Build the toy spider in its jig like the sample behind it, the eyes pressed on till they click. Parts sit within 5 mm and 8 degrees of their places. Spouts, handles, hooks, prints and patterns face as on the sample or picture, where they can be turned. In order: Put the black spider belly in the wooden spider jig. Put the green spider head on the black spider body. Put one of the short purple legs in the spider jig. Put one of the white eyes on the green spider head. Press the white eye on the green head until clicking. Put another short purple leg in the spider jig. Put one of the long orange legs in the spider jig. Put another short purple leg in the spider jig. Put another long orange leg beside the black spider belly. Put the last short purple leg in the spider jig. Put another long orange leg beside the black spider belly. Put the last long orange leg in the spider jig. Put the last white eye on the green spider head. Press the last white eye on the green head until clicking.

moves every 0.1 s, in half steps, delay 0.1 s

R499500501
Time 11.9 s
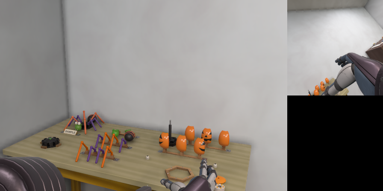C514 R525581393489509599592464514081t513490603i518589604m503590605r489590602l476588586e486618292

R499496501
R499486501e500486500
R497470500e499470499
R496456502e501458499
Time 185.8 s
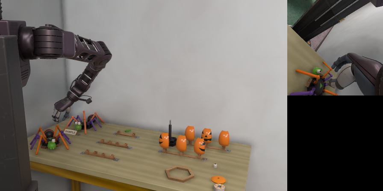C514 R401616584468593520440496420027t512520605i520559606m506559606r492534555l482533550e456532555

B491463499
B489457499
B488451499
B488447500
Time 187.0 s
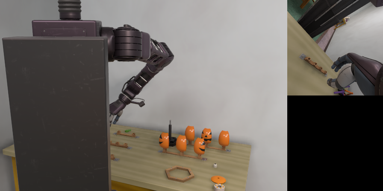C514 R468616571467592520439496421027t512520605i520559606m506559606r492534555l482533550e522532542

B487446500
B489451500
B490455499
B491461499
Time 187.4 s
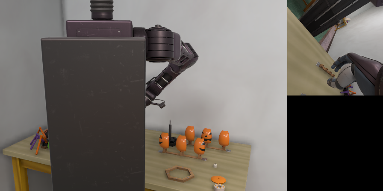C514 R490616566468592520439496421027t512520605i520559606m506559606r492534555l482533550e544532537

B492469499
B494476500
B496484500
B498492500
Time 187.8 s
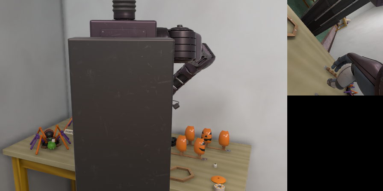C514 R505616564467592520439496421027t513520605i520559606m506559606r492534555l482533550e558532534

hold
hold
hold
hold
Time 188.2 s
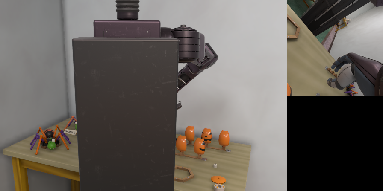C514 R506616563468592520439496421027t512520605i520559606m506559606r492534555l482533550e560532534

R505500497500502500500
R526502488494512500500
R548504479489524498500
R575504470484532497500
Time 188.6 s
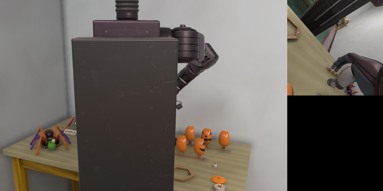C514 R508616563468593520437495423027t512520605i520559606m506559606r492534555l482533550e562532533

R589504466484536497500e578500451
R597504463483538498500
R597502463484538497500
R597504463486536495500e567498439
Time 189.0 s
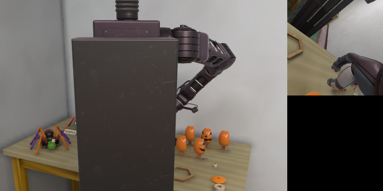C514 R526617556474595516420488442027t512520605i520559606m506559606r492534555l482533550e577532524

R594506463486536495500e560500438
R597508463486538495500e553500440
R596510464487538494500e545498443
R596520464487538494500
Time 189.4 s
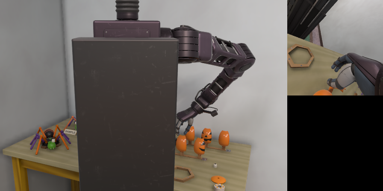C514 R547618549481597512407486467027t512520605i520559606m506559606r492534555l482533550e590531511

R591526466487538494500
R587538468488538492500
R580550470491538492500
R569562473491538492500
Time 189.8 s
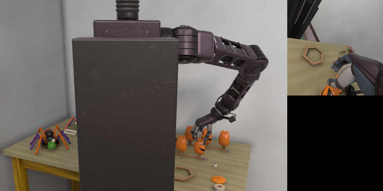C514 R567624542488599507401489495027t512520605i520559606m506559606r492534555l482533550e596532501

R555568480491538492500
R537564485492540491500
R521556492492538491500
R510544495494532492500
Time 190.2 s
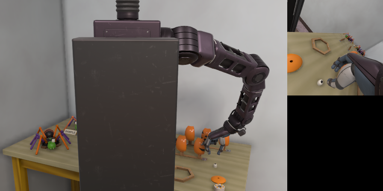C514 R579637537495600503403494523027t512520605i520559606m506559606r492534555l482533550e596540498

R503534497495524493500
R500518500498514496500
hold
hold
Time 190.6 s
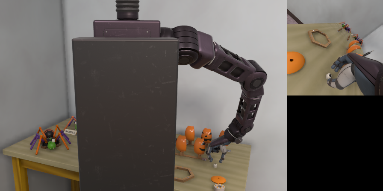C514 R581645536500600500408500540027t512520605i520559606m506559606r492534555l482533550e594544497

hold
R496504499
R496512499501498499500
R496518499
R497518500
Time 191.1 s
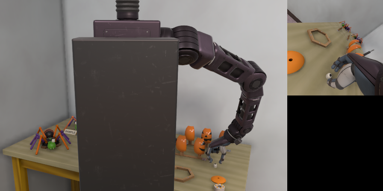C514 R581646536500600500408500540027t512520605i520559606m506559606r492534555l482533550e594546498

R497518500
R497514500
R497508500
hold
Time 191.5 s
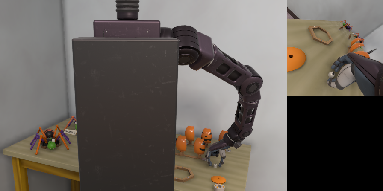C514 R581650537500600500408500540027t512520605i520559606m506559606r492534555l482533550e591549498

hold
hold
Rt500505500i500494500m500494500
hold
Rt500505500i500494500m500494500
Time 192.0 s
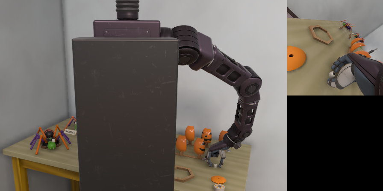C514 R581650537500600500408500540022t513522605i520557606m506556606r492534555l482533550e591550498

Rt500505500i499494500m500494500
Rt500505500i499494500m500494500
Rt500505500i500493500m500494500
Rt500500499m500499499
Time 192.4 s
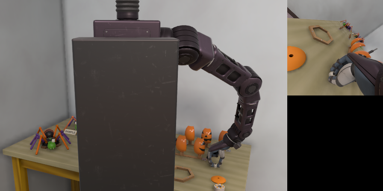C514 R581650537500600500408500540011t513526605i520550606m506550606r492534555l482533550e591550498

Rt500506498i500497499m499497498
Rt501510497i499497498m499496498r500500498l500500498
hold
R499494499i499496498r500500498
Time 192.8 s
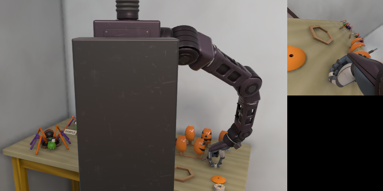C514 R581650537500600500408500540009t512527604i520548606m505549605r492534554l482533549e591550498

R499488499m500496498r500500498l501500498
R499480499r500500498
R499474499r500500498l501500498
R497468500
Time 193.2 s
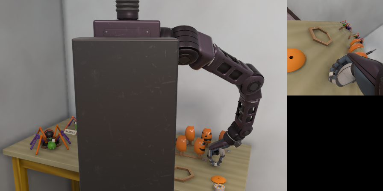C514 R581648537500600500408500539008t513527604i520548605m505548605r492534552l483533547e592548498

R499464499r500500498l500500498
R497470500
R497482500
hold
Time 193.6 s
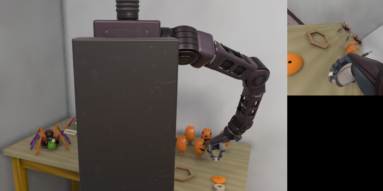C514 R581641537500600501408500540009t513527605i520548605m505548605r492534550l482533545e596542496

Rr499501499l500501499
hold
R499480499
R499444499
R499416499
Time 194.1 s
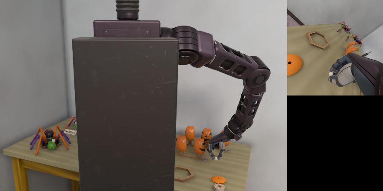C514 R581640537500600500408500539009t513527605i520548605m505548605r491535549l482534544e597540496

R497406497
R496406499e528446447
R497406500e525460442
R500406500
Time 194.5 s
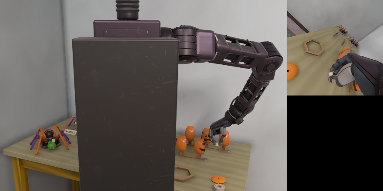C514 R580622537500600501408500540009t513527605i520548605m505548605r491535549l482534544e603527488

R499406499
R499426499
R497462500
hold
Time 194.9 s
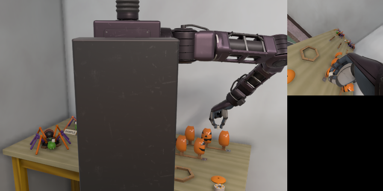C514 R581604536500600501408500540009t513527605i520548605m505548605r491535549l482534544e606521476

hold
hold
hold
hold
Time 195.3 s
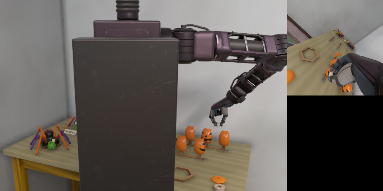C514 R581603537500600500408500540009t513527605i520548605m505548605r491535549l482534544e607521476

R497500497
hold
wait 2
B501502500
B502508500
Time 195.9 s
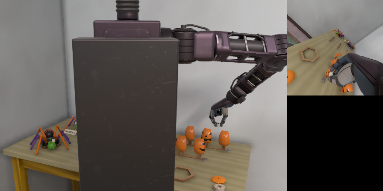C514 R581603536500600500408500540009t513527605i520548605m505548605r491535549l482534544e607521476

B504518500
B506528500
B509536500
B511544500
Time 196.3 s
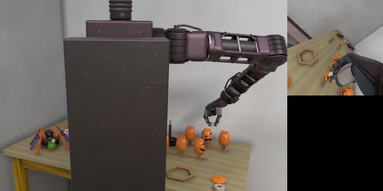C514 R573603538500600501408500540009t513527605i520548605m505548605r491535549l482534544e600521477

R496500502 B513551501
B514558501
B515563500
B516566500
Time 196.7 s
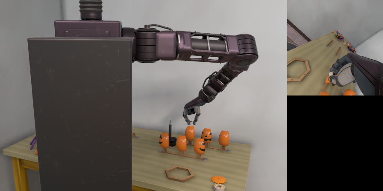C514 R550603543500600501408500539009t513527605i520548605m505548605r491535549l482534544e579521482

B517569500
B517569501
B517569501
B516568501
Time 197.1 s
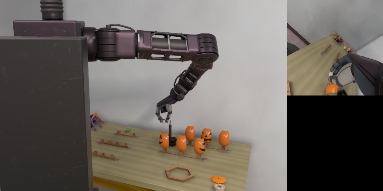C514 R520603549500600501408500539009t513527605i520548605m505548605r491535549l482534544e550521488

B516566500
B515561500
B513556500
B511549500
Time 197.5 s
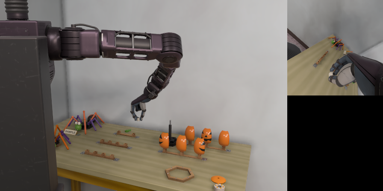C514 R493603555500600501408500539009t513527605i520548605m505548605r491535549l482534544e523521494

B510541500
B509533500
B506525500
B503515500
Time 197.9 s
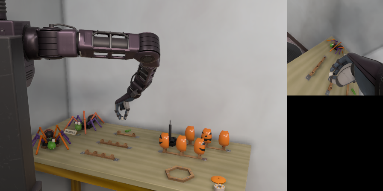C514 R477603558500600500408500539009t513527605i520548605m505548605r491535549l482534544e505521498

B501506500
hold
hold
hold
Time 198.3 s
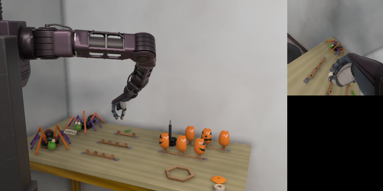C514 R475603559500600501408500539009t513527605i520548605m505548605r491535549l482534544e501521498

hold
hold
hold
hold
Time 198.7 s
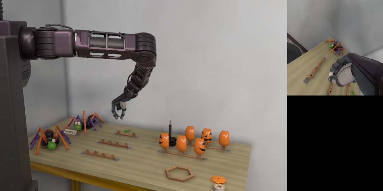C514 R474603559500600500408500539009t513527605i520548605m505548605r491535549l482534544e501521498

R496500502501500501500
R481500510509502511500
R462500519517504520500
R439500529520508526500
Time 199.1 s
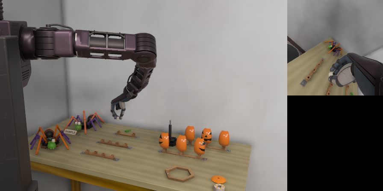C514 R472603560495600505409494540009t513527605i520548605m505548605r491535549l482534544e501521499

R422502537519510527500
R410506541516514525500
R405508541513516519500
R400510537508516518500t502509497i498495498m500497499r500501499l500501500
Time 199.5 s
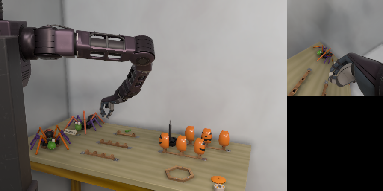C514 R456604568479596518415473545008t513527605i520548605m505548605r491535549l482534544e499524504

R400510535505518515500
R401512530501520511500
R401514527498522509500
R397516526496522507500
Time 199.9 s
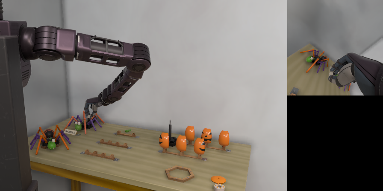C514 R435607576473593523425464555008t513528604i520549605m505549606r491536548l482535544e496531512

R395518522493524505500
R398520519492528501500
R402522517489530498500
R409524513486530495500
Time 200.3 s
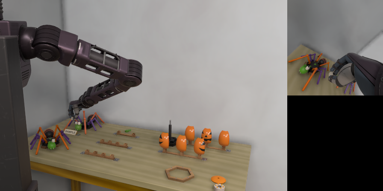C514 R414611580475594522437467570008t513528604i520549605m505549606r491536548l482535544e489546517

R414526510485532492500
R424530505484532491500t500509498
R435530501484532488500
R443532498484532485500
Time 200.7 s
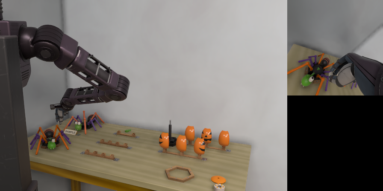C514 R398617582484597515453479585009t513528604i519549605m505549606r491536548l482535544e476562523

R453532496484532485500
R461534495485530487500e435534520
R468536493486530485500
R476538494489528485500
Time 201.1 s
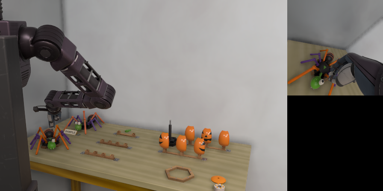C514 R389624581496600506472493596008t513528605i519549605m505549606r491536548l482535544e461571527

R480540493491524486500
R486540495494514492500
R490536496498506496500
R496530496
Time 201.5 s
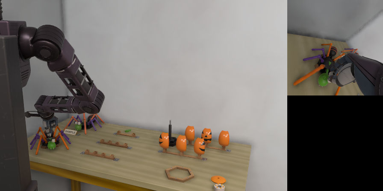C514 R386633580504600500485500599008t513528605i519549605m505549606r491536548l482535544e450576528

R498524496
R499514499
hold
hold
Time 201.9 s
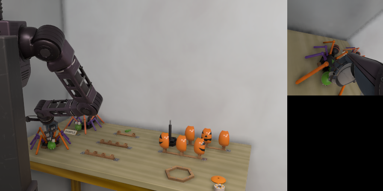C514 R386637579504600500486500599008t513528605i519549605m505549606r491536548l482535544e448578527

hold
R499502499503500500500
R498506496504500498500
R498508496504500498500
R499506499
